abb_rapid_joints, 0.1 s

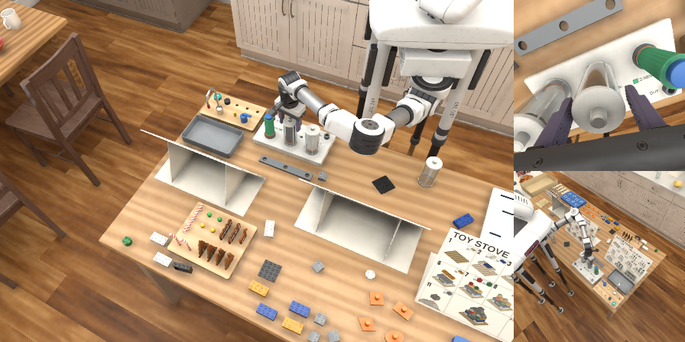R joints 32 107 92 110 75 82 -112, 257 -467 985, 0 0 -100, -49 -87 0, 66. Torso joints 661. Base. Camera 1329 -351 2249, -55 -14 -82, -14 99 -8
MoveAbsJ [32.2,107.2,92.1,109.9,74.8,82.4,-111.8], vmax, fine, tool0;
g_MoveTo 65.5;
Set_torso [661.1];
Set_base [0.0,0.0,0.0];

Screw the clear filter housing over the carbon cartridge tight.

MoveAbsJ [32.3,107.5,92.3,109.9,74.5,82.1,-115.3], vmax, fine, tool0;
g_MoveTo 45.5;
